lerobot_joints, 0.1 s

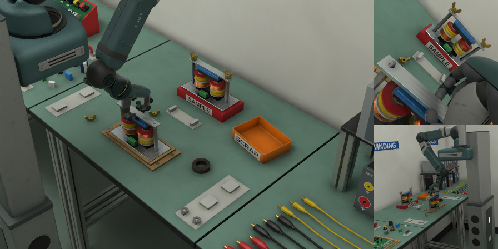R joints 0 85 134 -76 -4, 326 12 105, 2 -5 -100, 100 6 1, 8, tips 18 31 106, 18 62 108, 6 45 63. Torso joints 935. Base. Camera -419 -1095 1136, 50 60 -62, 76 -65 -1
{"j1.pos": 0.1, "j2.pos": 84.6, "j3.pos": 133.8, "j4.pos": -76.2, "j5.pos": -4.4, "grip.pos": 8, "thumb_x.pos": 18.1, "thumb_y.pos": 30.6, "thumb_z.pos": 106.3, "index_x.pos": 17.8, "index_y.pos": 62.1, "index_z.pos": 108.0, "middle_x.pos": 6.2, "middle_y.pos": 44.7, "middle_z.pos": 63.1, "t1.pos": 934.6, "forward.pos": 0.0, "left.pos": 0.0, "turn_left.pos": 0.0}

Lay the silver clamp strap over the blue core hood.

{"j1.pos": 0.2, "j2.pos": 85.0, "j3.pos": 133.3, "j4.pos": -76.2, "j5.pos": -4.4, "grip.pos": 0, "thumb_x.pos": 18.5, "thumb_y.pos": 36.3, "thumb_z.pos": 103.9, "index_x.pos": 19.1, "index_y.pos": 54.8, "index_z.pos": 104.5, "middle_x.pos": 6.2, "middle_y.pos": 44.2, "middle_z.pos": 63.7, "t1.pos": 934.7, "forward.pos": 0.0, "left.pos": 0.0, "turn_left.pos": 0.0}
